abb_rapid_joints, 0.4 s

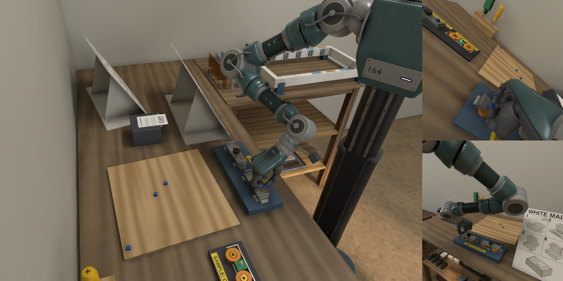R joints 19 54 -78 129 -6 -91 109, 318 -172 59, 0 0 -100, 87 -49 0, 2, tips 18 34 106, 19 58 108, 6 44 65, -10 42 58, -22 41 52. Torso joints 883. Base. Camera 968 119 754, -63 -49 -60, -64 77 4
MoveAbsJ [19.1,54.3,-77.7,128.7,-6.0,-90.5,108.6], vmax, fine, tool0;
g_MoveTo 2.1;
Set_thumb [18.0,33.8,106.2];
Set_index [18.6,57.6,108.0];
Set_middle [6.3,44.3,64.6];
Set_ring [-10.2,41.7,57.5];
Set_little [-21.6,40.9,52.1];
Set_torso [882.6];
Set_base [0.0,0.0,0.0];

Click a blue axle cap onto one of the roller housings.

MoveAbsJ [18.8,53.9,-77.9,127.8,-6.3,-89.9,108.7], vmax, fine, tool0;
g_MoveTo 0.1;
Set_thumb [18.0,35.1,105.8];
Set_index [19.5,53.8,106.3];
Set_middle [6.3,44.4,66.7];
Set_ring [-10.1,41.5,60.4];
Set_little [-21.6,40.9,53.6];
